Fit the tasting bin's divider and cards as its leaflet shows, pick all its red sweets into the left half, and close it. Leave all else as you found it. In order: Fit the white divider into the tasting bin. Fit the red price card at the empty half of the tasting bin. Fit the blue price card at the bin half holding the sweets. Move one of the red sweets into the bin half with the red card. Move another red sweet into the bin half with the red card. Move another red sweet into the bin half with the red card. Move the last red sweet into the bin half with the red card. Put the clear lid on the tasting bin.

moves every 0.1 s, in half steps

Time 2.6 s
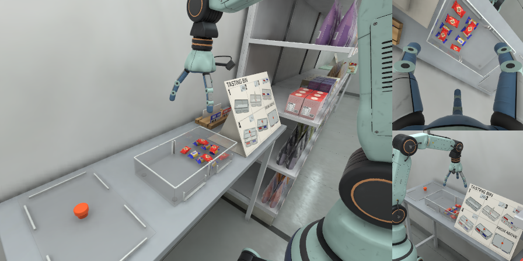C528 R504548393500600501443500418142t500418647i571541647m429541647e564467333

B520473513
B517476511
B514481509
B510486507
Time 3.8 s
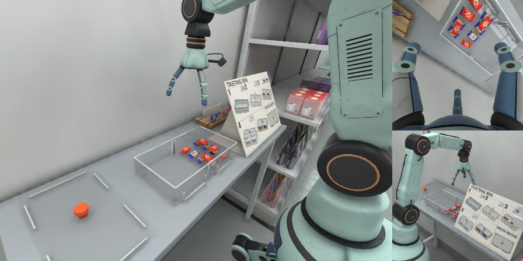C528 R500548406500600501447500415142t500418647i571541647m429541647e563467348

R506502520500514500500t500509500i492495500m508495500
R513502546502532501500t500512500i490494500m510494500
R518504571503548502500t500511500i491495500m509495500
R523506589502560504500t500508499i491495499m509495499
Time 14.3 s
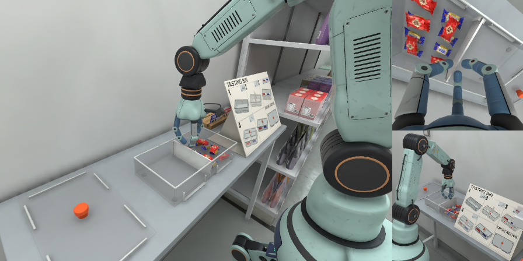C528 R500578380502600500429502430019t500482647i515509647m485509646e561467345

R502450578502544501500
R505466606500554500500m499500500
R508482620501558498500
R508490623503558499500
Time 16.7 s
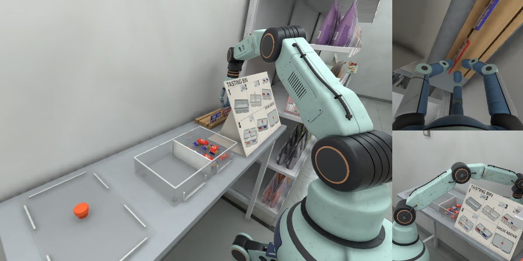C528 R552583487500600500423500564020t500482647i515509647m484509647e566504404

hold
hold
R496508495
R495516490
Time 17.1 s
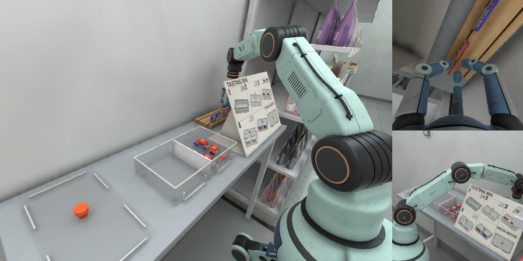C528 R551584487500600500423500564020t500482647i515509647m484509647e566504403

R497520491500502500500
R499518497
hold
R500504500
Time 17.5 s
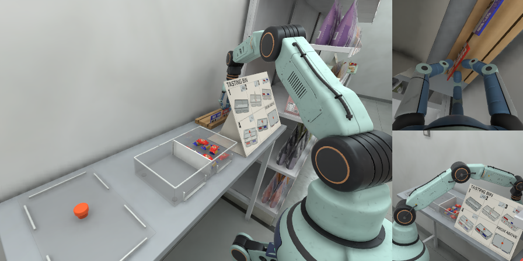C528 R551588486500600500424500564020t500482647i515509647m484509647e566504403

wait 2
Rt500505500i496497500m504498500
R500502500
Rt500505500i495497500m504498500
Rt500505500i495497500m505498500
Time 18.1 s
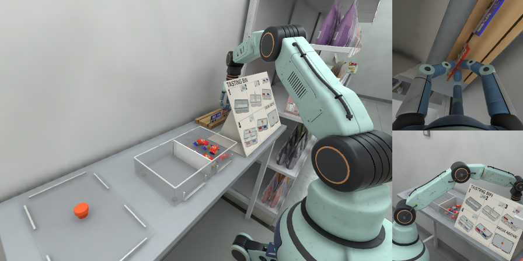C528 R551588486500600500424500564011t500487647i512507647m488507647e566504403

Rt500505500i495497500m504498500
Rt500505500i495497500m505497500
Rt500500499i499499499m505497499
Rt500499499m505496499
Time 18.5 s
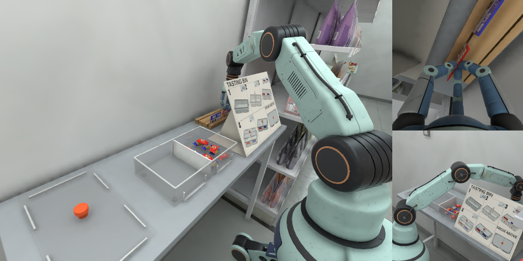C528 R551588486500600500424500564004t500490648i508506648m491506647e566504403

Rt500507497i493495496m505496497
Rt500514494i486492492m509494493
R500496500t500518491i481488487m515490488
R500480500t500517491i481487487m517489487
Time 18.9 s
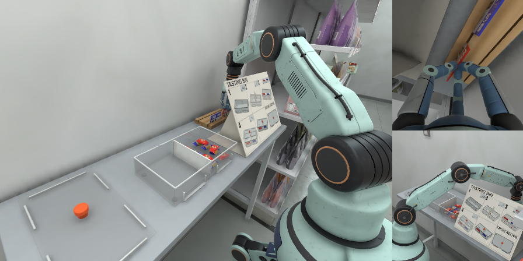C528 R551588486500600500424500564000t500491647i506505646m494505646e566504403

R500460500i482487487
R498436496i483487488m516488488
R492420490
R474410474502502501500
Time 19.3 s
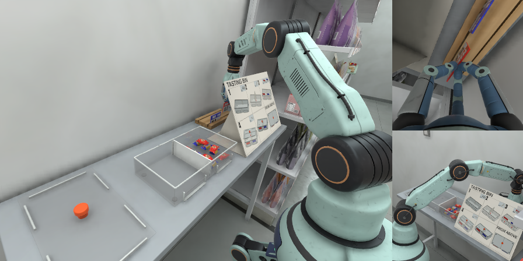C528 R550575485500600500424500564000t500491647i505504646m494504646e566500400

R458410454
R443424434500504500500
R430446421499506502500
R423468414499506502500
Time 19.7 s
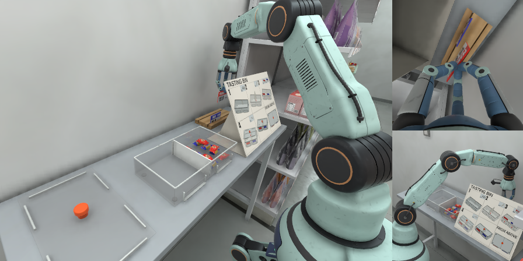C528 R538559472499600501426498567000t500491647i505504646m494504646e562488388

R421484408499504502500
R424492405500504500500
R430494402500504500500i484486488
R436494396499504502500
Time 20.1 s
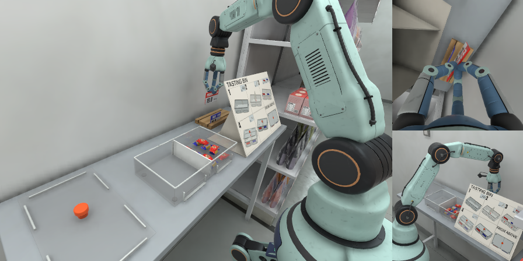C528 R522556452499600502428497569000t500491647i505504647m494504646e558478373

R441496392501504503500
R451496389
R461496384
R471498383499500502500
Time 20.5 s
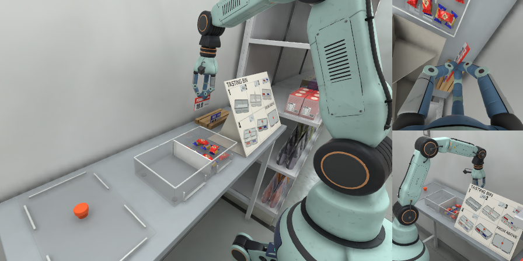C528 R510556428498600504429496570000t500491647i505504647m494504646e560471357

R480500380
R489500378499498502500
R493502376499496502500t500517490i485486487m515487488
R497506376499496502500
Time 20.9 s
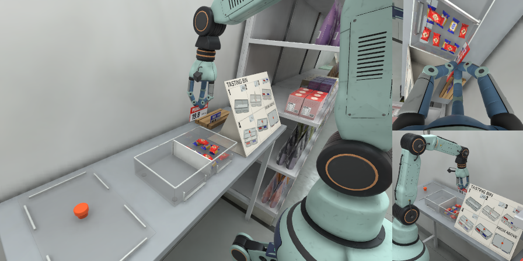C528 R507556401496600504428494570000t500491647i505504647m494504646e569465342

R499508380
R502510380499496502500
R505512379
R508516378499496502500i486485488
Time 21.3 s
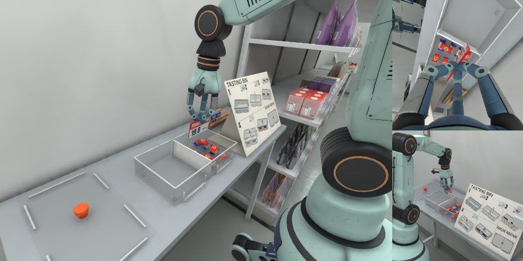C528 R507558378495600505427493568000t500491647i505504646m494504646e581462334

R508520381499496502500
R509530384499496502500
R506540396499496502500
R499552428
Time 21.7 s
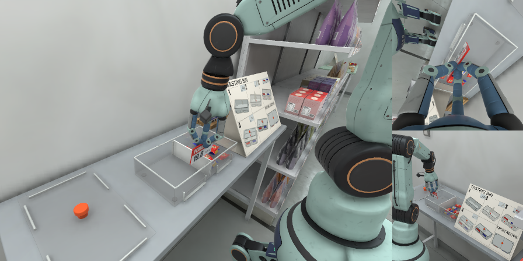C528 R508565350494600506425491566000t500491647i505504646m494504646e588462335

R495562461497498501500
R492558487
R493548500
R495526504
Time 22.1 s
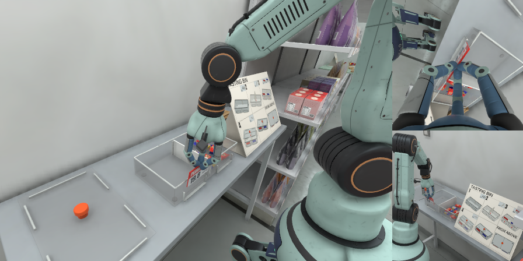C528 R507576345494600506425492565000t500491647i505504646m494504646e580462337

hold
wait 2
Rt500518490i487485489m514487489
hold
hold
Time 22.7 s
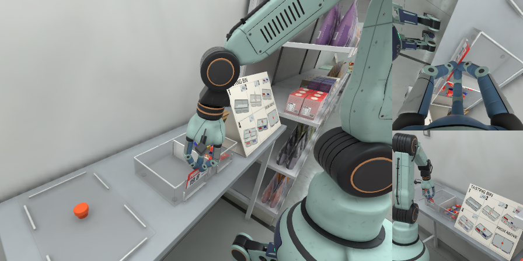C528 R507578346493600505425492565000t500490647i506504646m494504646e579462337

R496506507498500499500t500517490i481489486m517490487
R492514512495500497500
R493518510495500497500
R495516504497500498500
